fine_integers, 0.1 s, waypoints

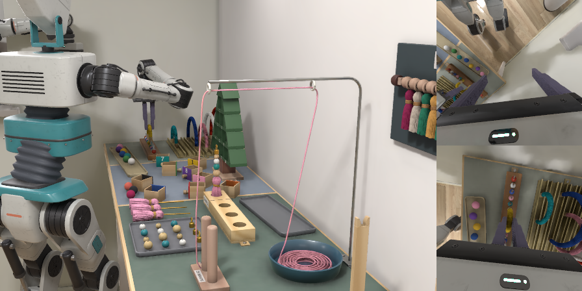R 534 -132 103, 13 6 -99, 57 -82 2, 16. L 420 180 289, 0 0 -100, 0 100 0, 128. Base. Camera -1427 -1182 548, 91 34 -23, 35 -94 0
53387,-13196,10285,-29694,-9347,-2270,1550,42012,18013,28890,-14,31414,-6,12800,0,0,0

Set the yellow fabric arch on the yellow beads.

53393,-13214,9741,-29688,-9347,-2284,918,42000,18090,28895,-13,31414,-5,12800,67,-1,-2
